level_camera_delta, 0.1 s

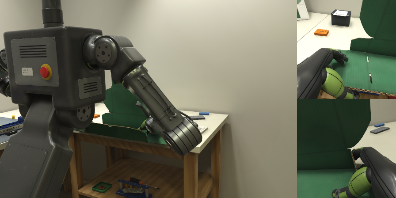R -37 363 1178, -56 58 59, 60 -20 77, 80, tips 19 0 124, 24 95 125, 6 95 125, -10 40 66, -22 39 60. L -313 358 1227, 67 75 -1, -7 5 -100, 80, tips 15 0 125, 24 -94 125, 6 -94 126, -10 -41 66, -21 -39 59. Base. Camera 1184, 0 18 98, 100 3 0

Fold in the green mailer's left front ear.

R500513499500500495485t472502496i501494501m500500500r500500500l500500500 L530500514500499500499t500500500i500500500m500500500r500500500l500500500 B500500500
